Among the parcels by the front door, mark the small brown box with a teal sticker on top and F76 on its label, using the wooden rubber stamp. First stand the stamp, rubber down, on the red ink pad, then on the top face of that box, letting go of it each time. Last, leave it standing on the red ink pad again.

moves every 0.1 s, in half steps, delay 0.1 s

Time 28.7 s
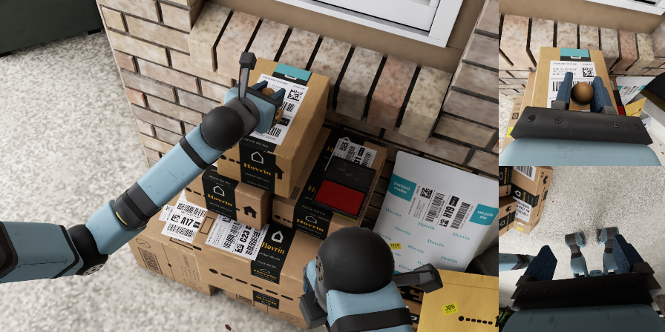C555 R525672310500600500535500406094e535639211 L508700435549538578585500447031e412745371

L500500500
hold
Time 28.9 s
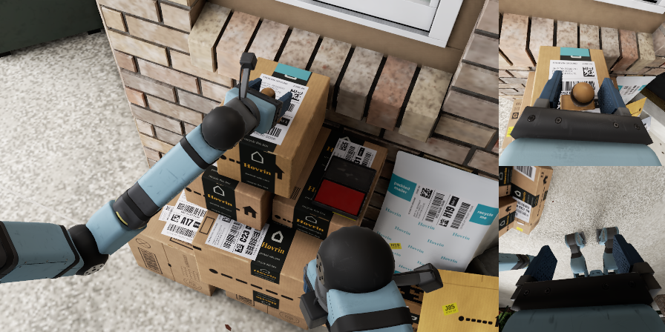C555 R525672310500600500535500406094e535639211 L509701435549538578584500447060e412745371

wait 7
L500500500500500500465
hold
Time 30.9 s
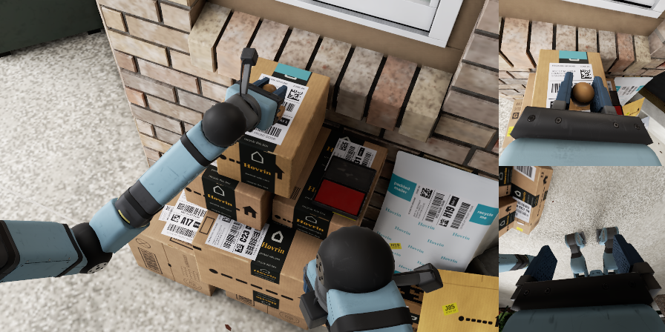C555 R525672310500600500535500406094e535639211 L510697434550538578584500446030e416743371

L573488445e555484480
L579498440502500499500e557486470
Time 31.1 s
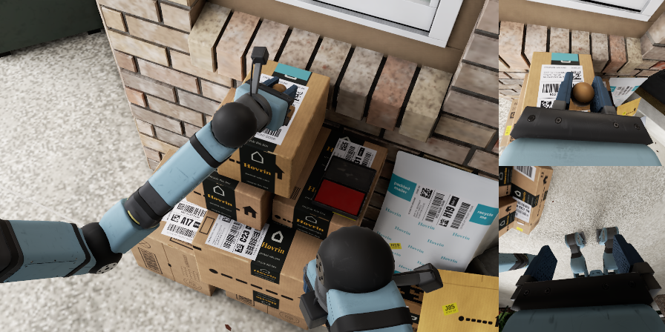C555 R525672310500600500535500406094e535639211 L516693430549538578584500446030e421742370

L581502439e556486465
L579512440e549488465
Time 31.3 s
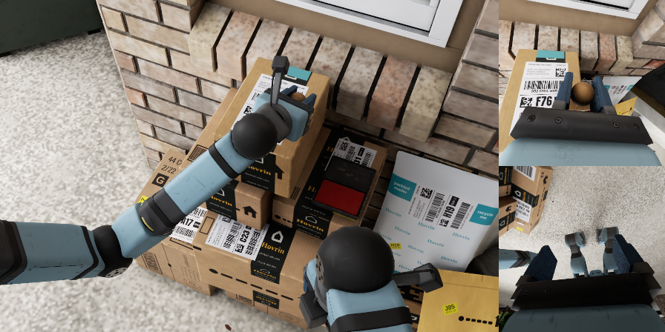C555 R525672310500600500535500406094e535639211 L524693423549538578585500447030e428740366

L574530447e539492466
L563556460e519500467
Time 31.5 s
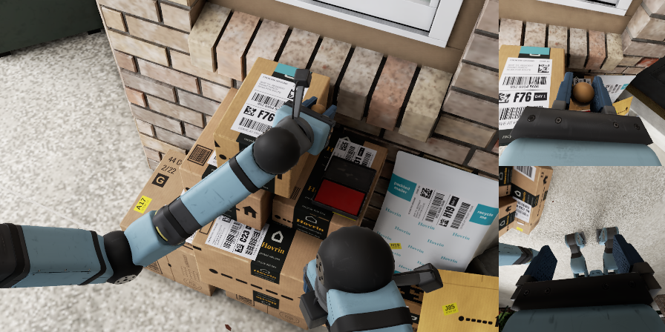C555 R525672310500600500535500406094e535639211 L533694416549537579585500447030e434738363

L549576474e502508474
L532590488e488516482
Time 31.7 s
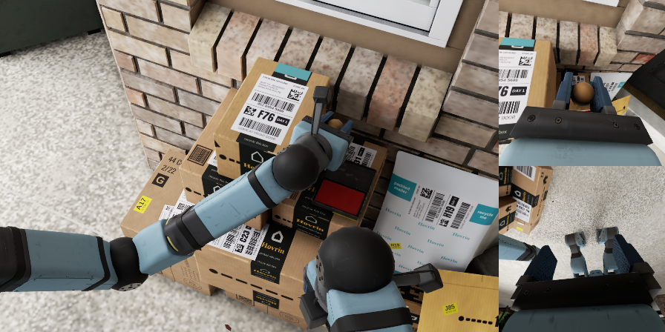C555 R525672310500600500535500406094e535639211 L541700412549537579585500447030e436738359

L520596499e479520486
L513600502e476518488
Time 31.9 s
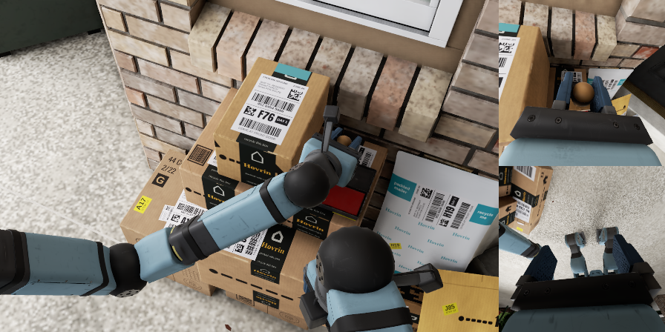C555 R525672310500600500535500406094e535639211 L545710410549537579585500447030e435740357

L509596504e477514492
L506586503e480512492
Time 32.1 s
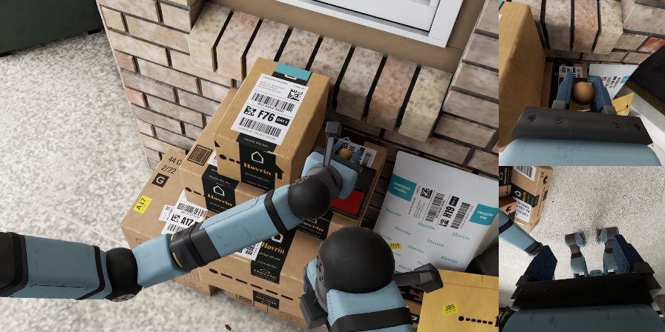C555 R525672310500600500535500406094e535639211 L546721410550537579585500447030e433742355

L504572503e486510494
L502550499
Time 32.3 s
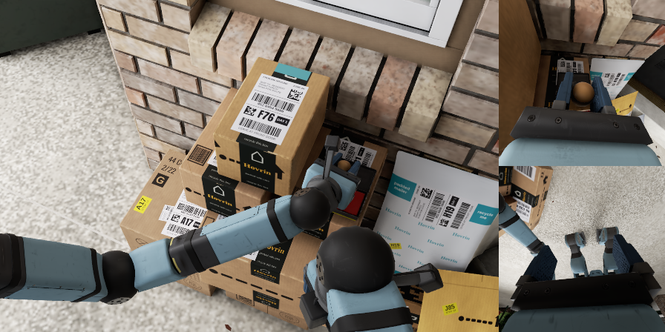C555 R525672310500600500535500406094e535639211 L547731411550537579585500447030e431743355

L500530500
L500512500
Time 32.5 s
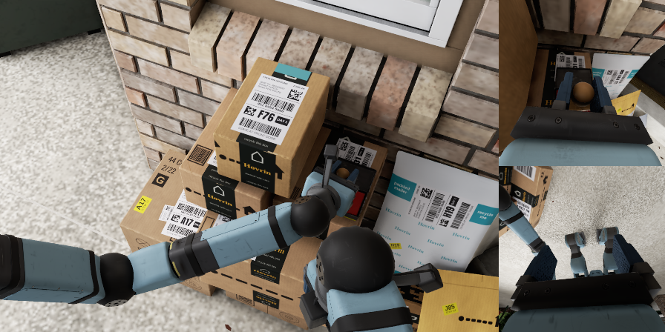C555 R525672310500600500535500406094e535639211 L547737411550537578584500446030e429744354

hold
hold
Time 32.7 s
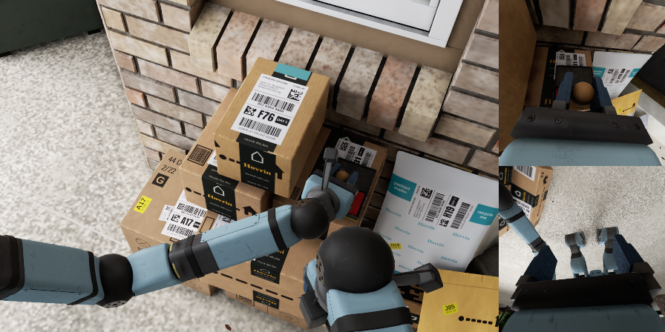C555 R525672310500600500535500406094e535639211 L547738411550537578584500446030e429744354

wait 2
L502506504
L505516509
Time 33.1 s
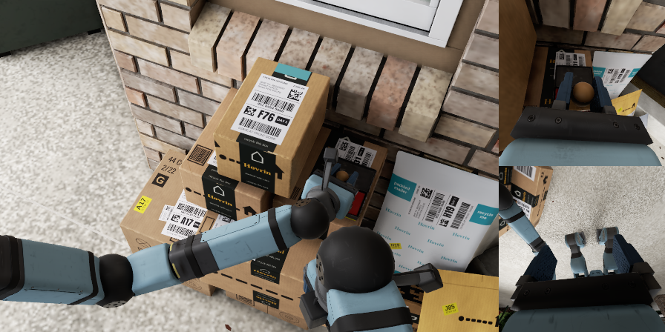C555 R525672310500600500535500406094e535639211 L547738411550537578584500446030e429744354

L508526514
L508530516
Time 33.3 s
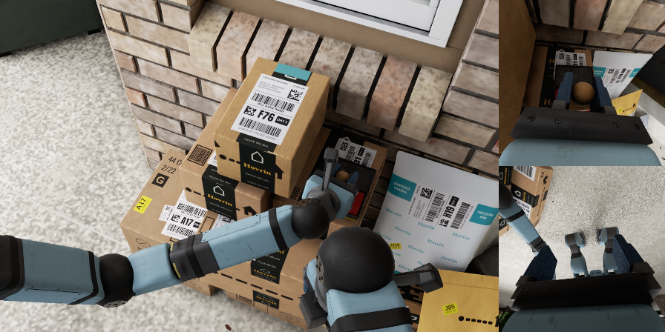C555 R525672310500600500535500406094e535639211 L548740412550537578584500446030e429744354

L506528511
L502522504
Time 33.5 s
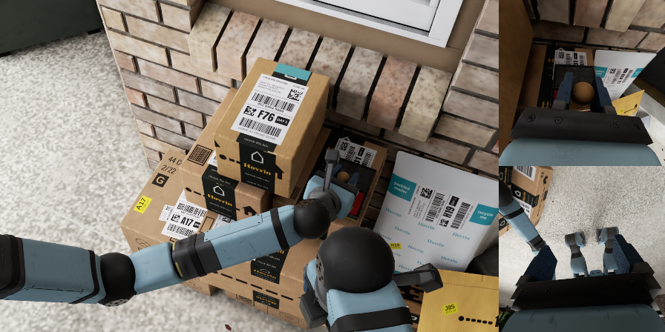C555 R525672310500600500535500406094e535639211 L549743413550537578584500447030e430743354

L500516500
L500514500
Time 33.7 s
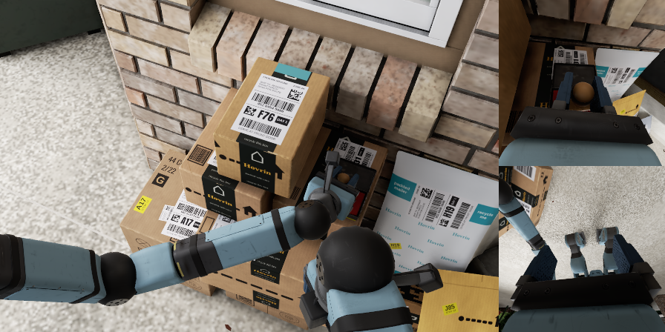C555 R525672310500600500535500406094e535639211 L549746414550537578584500446030e430744354

hold
hold
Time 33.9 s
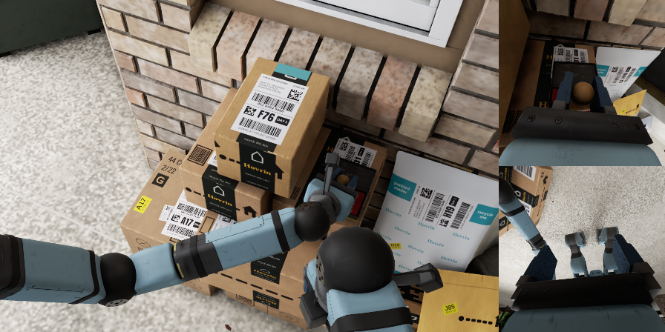C555 R525672310500600500535500406094e535639211 L549747414550537578584500446030e430744354

hold
hold
hold
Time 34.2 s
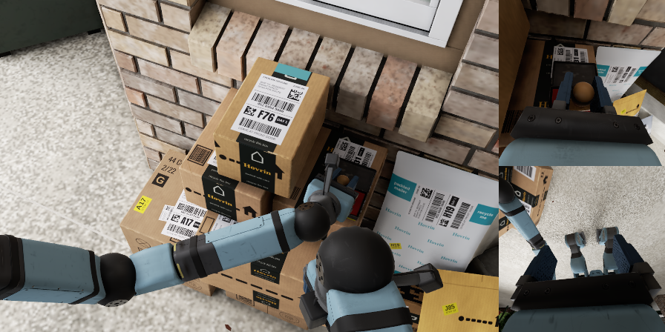C555 R525672310500600500535500406094e535639211 L549747414550537578584500446030e430744354

L500504500
hold
L501504502
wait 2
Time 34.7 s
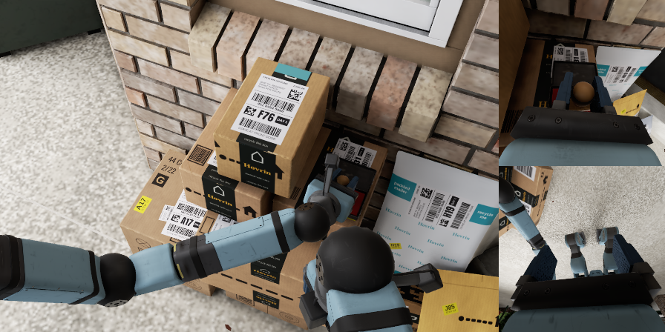C555 R525672310500600500535500406094e535639211 L549748414550537578584500446030e430744354

hold
L498502501500500500530
hold
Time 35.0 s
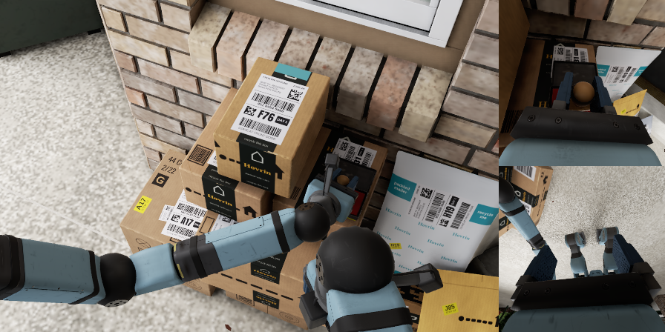C555 R525672310500600500535500406094e535639211 L549748414550537578584500446030e430744354

hold
hold
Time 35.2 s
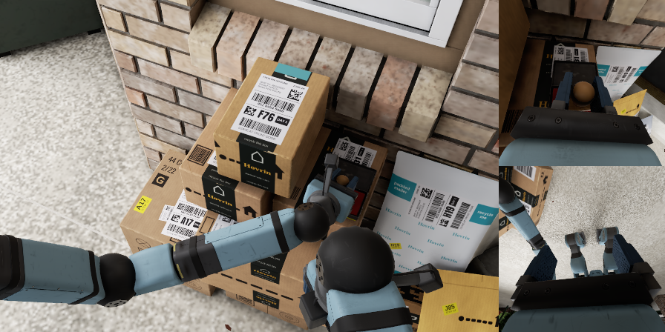C555 R525672310500600500535500406094e535639211 L549748414550537578584500446043e430744354

hold
hold
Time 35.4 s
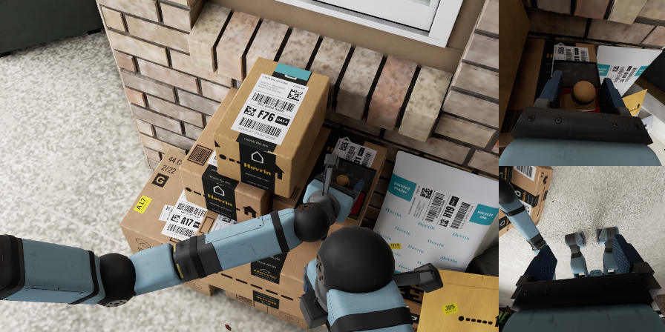C555 R525672310500600500535500406094e535639211 L549748414550537578584500446060e430744354

hold
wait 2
L496498493
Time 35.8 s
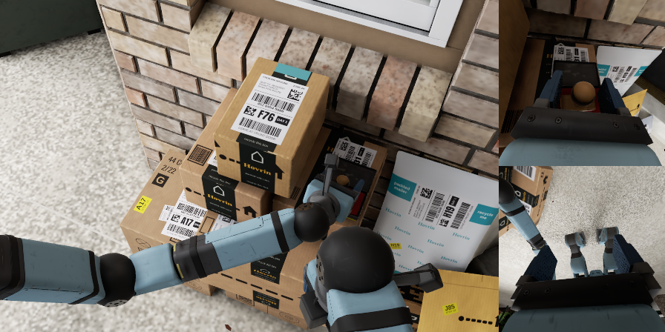C555 R525672310500600500535500406094e535639211 L549748414550537578584500446060e430744354

L492494484e488506499
L480488467
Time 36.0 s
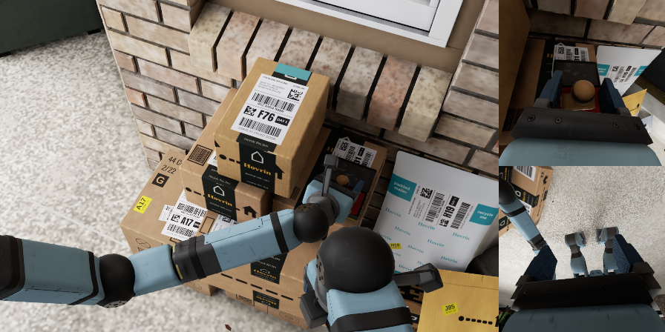C555 R525672310500600500535500406094e535639211 L548748413550537578584500446060e429744354

L473482453
L470472439
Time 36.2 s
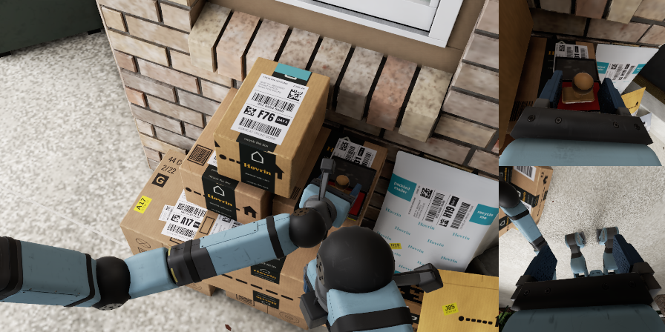C555 R525672310500600500535500406094e535639211 L546746409550537578584500446060e427745353

L469460433
L470452427e480516467
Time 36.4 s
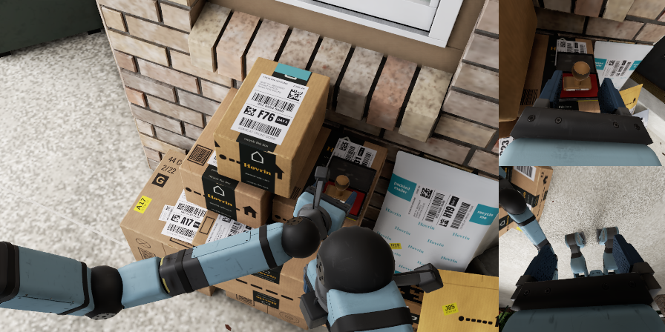C555 R525672310500600500535500406094e535639211 L542742402550537578584500446060e424748349

L475448427e486510482
L480450436e492504489
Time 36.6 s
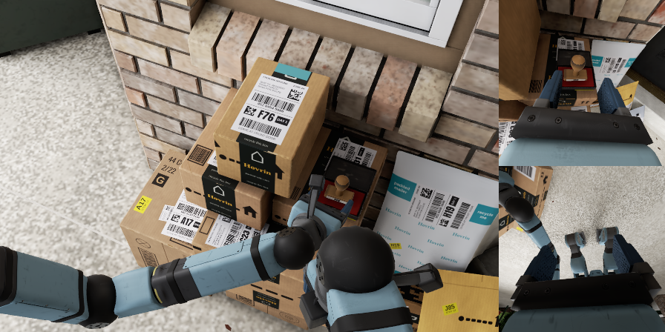C555 R525672310500600500535500406094e535639211 L539737393550537578584500446060e422750345

L484458445e496502500
L490472460e498500505
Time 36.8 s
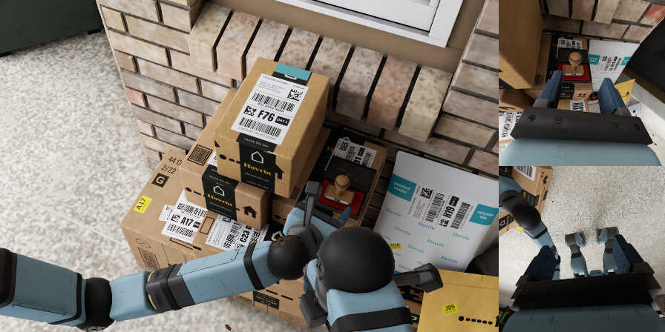C555 R525672310500600500535500406094e535639211 L537731387550537578584500446060e421750344

L495484478
L497492490
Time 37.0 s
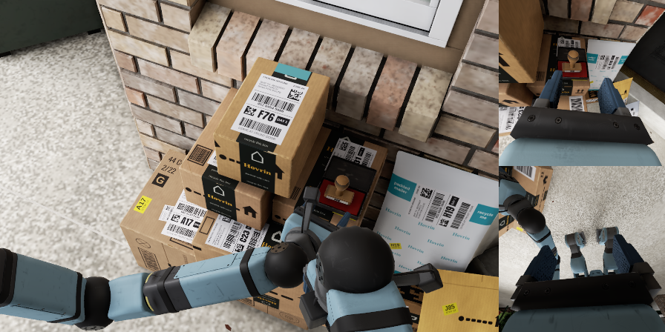C555 R525672310500600500535500406094e535639211 L536729383550537578584500446060e420750345

hold
hold
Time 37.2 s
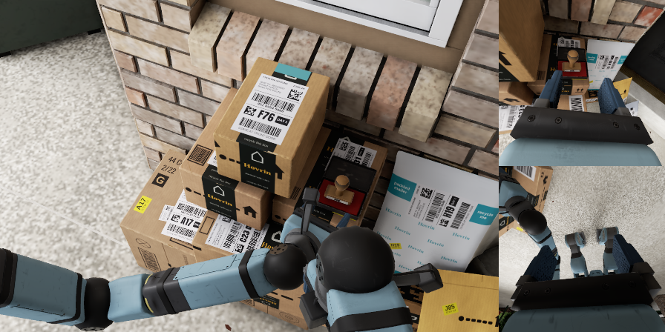C555 R525672310500600500535500406094e535639211 L535728382550537578584500446060e420750344

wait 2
L500498500
hold
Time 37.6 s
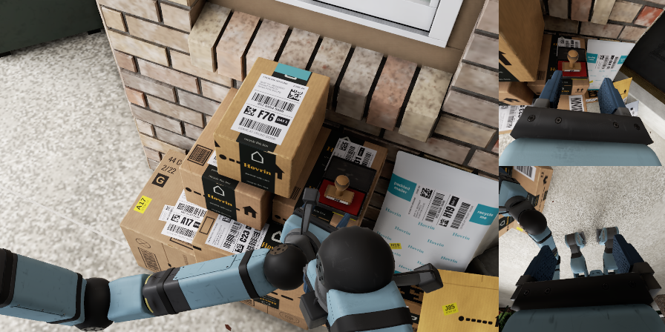C555 R525672310500600500535500406094e535639211 L535728382550537578584500446060e420750344

L500498500
hold
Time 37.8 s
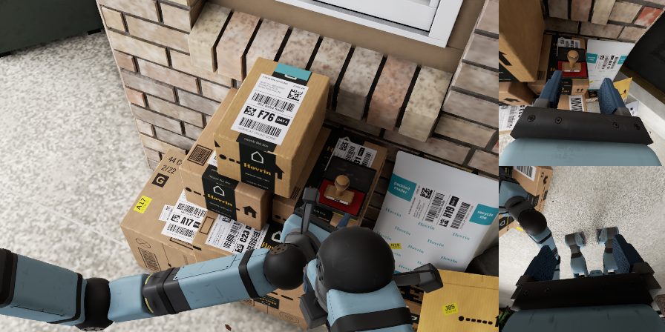C555 R525672310500600500535500406094e535639211 L535728382550537578584500446060e421750344

hold
hold
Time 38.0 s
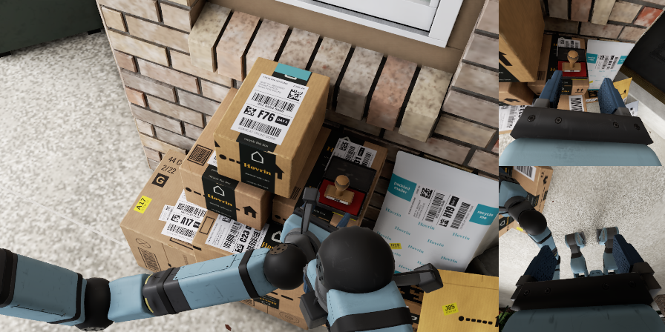C555 R525672310500600500535500406094e535639211 L535728382550537578584500446060e421750344

hold
hold
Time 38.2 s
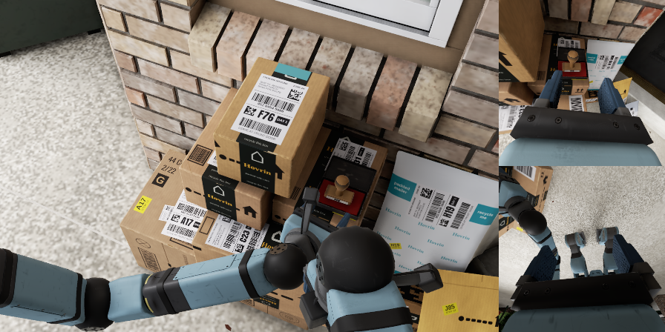C555 R525672310500600500535500406094e535639211 L535728382550537578584500446060e421750344

hold
hold
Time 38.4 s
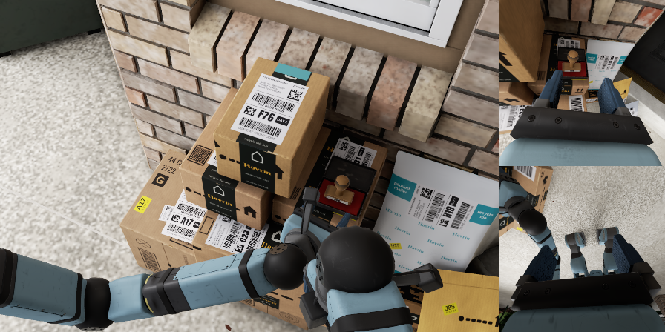C555 R525672310500600500535500406094e535639211 L535728382550537578584500446060e421750344

done
